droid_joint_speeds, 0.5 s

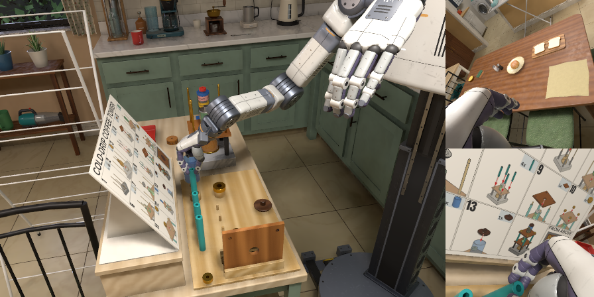R joints 16 30 -12 93 -2 -89 69, 548 -420 184, 0 0 -100, 50 -87 0, 10, tips 15 33 124, 24 58 125, 6 59 125, -10 41 61, -21 40 55. L joints 99 29 -74 108 67 -98 74, 539 57 562, 0 0 -100, -100 0 0, 96, tips 15 12 123, 21 -106 124, 4 -106 125, -13 -107 122, -28 -104 102. Torso joints 870. Base. Camera 999 305 773, -53 -67 -52, -76 64 -5

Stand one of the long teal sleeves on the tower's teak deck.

[-0.10, 0.37, 0.40, 0.28, 0.42, -0.15, -0.25, 1.00, 0.002, 0.003, -0.001, -0.001, -0.002, 0.000, 0.001, -0.003, -0.002, 0.000, 0.002, -0.007, -0.001, 0.002, -0.005, 0.00, 0.00, 0.00, 0.00, 0.00, 0.00, 0.00, 0.00, 0.000, 0.000, 0.000, 0.000, 0.000, 0.000, 0.000, 0.000, 0.000, 0.000, 0.000, 0.000, 0.000, 0.000, 0.000, 0.000, 0.000, 0.000, 0.000]
